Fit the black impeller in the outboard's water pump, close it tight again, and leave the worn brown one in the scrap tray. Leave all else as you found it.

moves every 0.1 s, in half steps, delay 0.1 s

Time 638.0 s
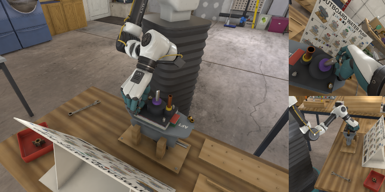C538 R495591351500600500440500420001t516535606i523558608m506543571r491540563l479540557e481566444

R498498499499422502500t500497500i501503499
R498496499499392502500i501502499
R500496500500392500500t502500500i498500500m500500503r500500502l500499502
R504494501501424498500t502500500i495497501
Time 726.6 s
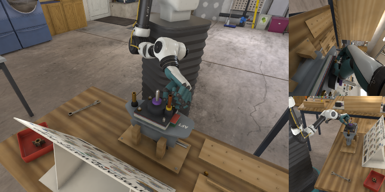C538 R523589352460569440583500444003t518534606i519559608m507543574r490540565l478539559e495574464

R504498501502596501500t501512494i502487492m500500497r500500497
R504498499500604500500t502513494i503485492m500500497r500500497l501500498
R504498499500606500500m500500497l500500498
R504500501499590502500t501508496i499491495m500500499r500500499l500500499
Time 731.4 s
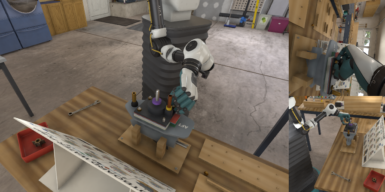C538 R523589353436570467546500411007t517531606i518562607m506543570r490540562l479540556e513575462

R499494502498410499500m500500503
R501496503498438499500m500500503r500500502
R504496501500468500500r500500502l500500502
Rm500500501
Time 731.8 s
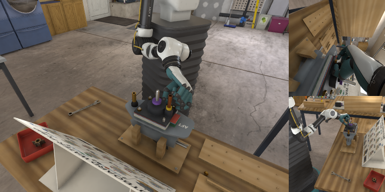C538 R523589352460569440583500445008t517530606i518564608m506543573r490540564l479540558e494574464

hold
hold
hold
R499498502500498500500t501505501i501495500
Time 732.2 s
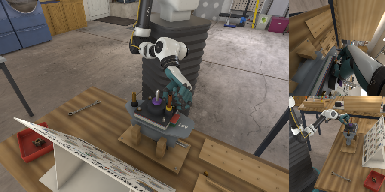C538 R524589352461569439584500446008t517530606i518564608m506543573r490540566l479540559e494574463

R499498502500494500500
R501496503500496500500t500504500i501494499
R502496501500506500500t500497500
R503498499500536500500t500502497i501494497r500501499l500500499
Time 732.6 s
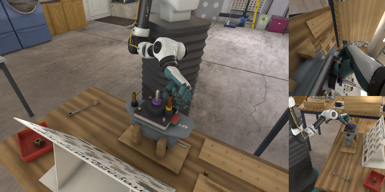C538 R523589352463570439585500448002t518534607i518560608m506543574r490540566l479540559e493574463

R503498499500564500500t501508495i502490494m500500497r500500497l500500497
R504498499500588500500t501510494i502489493l501500497
R504498499500598500500t501510495i502488493m500500497r500500497
R504498499499606502500t502511495i503487492m500500497r500500497l501501498
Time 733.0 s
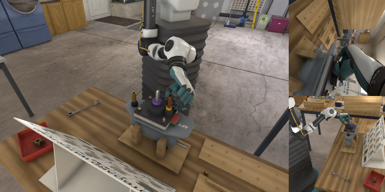C538 R522589352441570460556500417001t517535605i519558607m506543571r490540563l479540557e515575461

R504496499499606502500t502510496i503488493l500500498
R504496499499580502500t501505498i501495497m500500499r500500499l500500499
R504496501500542500500t500499500i499500500m500500502r500500502l500499501
R505500504500486500500t500498499i495503499r500500502
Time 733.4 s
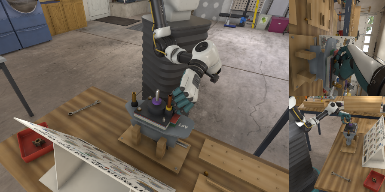C538 R522589354428570500500500400001t516535605i521558608m506543569r491540561l479540555e528570449

R503500503500438500500t501496500i499504499
R500500506500408500500i499503500
R496496505500398500500
R496494505498398499500t500501500i499502500m500500501r500500501l500500501
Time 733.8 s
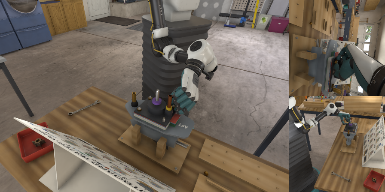C538 R523589353434570473538501407006t517531605i518561607m506543571r491540562l479539556e517575460

R497496503498402499500t501500500i500502500m500500502r500500502l500500502
R501496503498420499500t501504501i501495500m500500504r499500503l500500503
R504496501500448500500i500496500
Ri500495500
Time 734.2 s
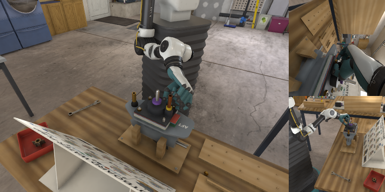C538 R523589352459569441582500443004t518533606i518561608m506543574r490540565l479539558e494574464

Ri500501500
R502498501500516500500t500503498i501495498m500501499
R501498498500548500500t501508495i502491495m500500497r500500497l501500497
R503500499500576500500
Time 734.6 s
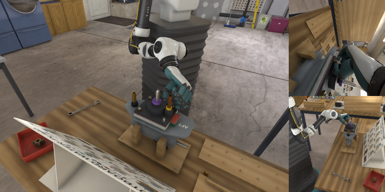C538 R523589352459569441582500443002t518535606i518559608m506544574r490540565l478539559e499575464

R504500499500594500500t500503499i501494497m500500497r500500497
R504500499500602500500t501505498i501493496m500500497r500500497l501501498
R504500499500606500500t501506497i501491495m500500497l501501498
R503498499499598502500t501505498i501493497l500500499
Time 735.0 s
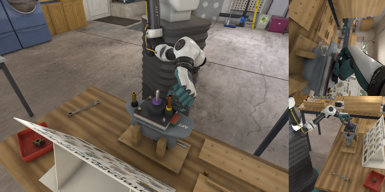C538 R522589353433570475535500406001t517535605i518558607m507543570r490540561l479540555e521573457

R502498501499568502500t501502499i501498499m500500501r500500501l500499501
R502498501499524502500t500499500i500502500m500500502
R501498503500466500500t501497500i500504500
R501500504500424500500t500497500i499504500
